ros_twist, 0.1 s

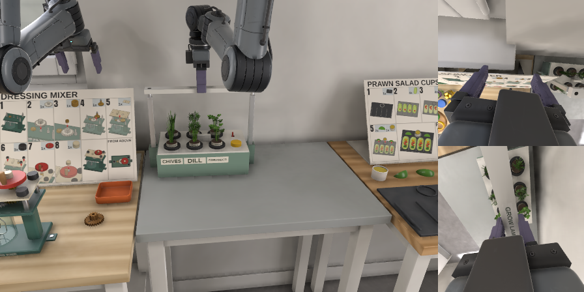R 338 -105 279, 0 0 -100, 100 8 0, 31. L 356 270 332, 34 0 -94, 0 -100 0, 94. Base. Camera -758 -154 617, 89 -1 -45, 0 -100 1

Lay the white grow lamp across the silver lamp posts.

right_twist: {linear: {x: -0.003, y: -0.005, z: -0.025}, angular: {x: 0.00, y: 0.00, z: 0.00}}
right_gripper: {position: 0.022}
left_twist: {linear: {x: 0.000, y: 0.000, z: 0.000}, angular: {x: 0.00, y: 0.00, z: 0.00}}
left_gripper: {position: 0.094}
cmd_vel: {linear: {x: 0.000, y: 0.000}, angular: {z: 0.00}}
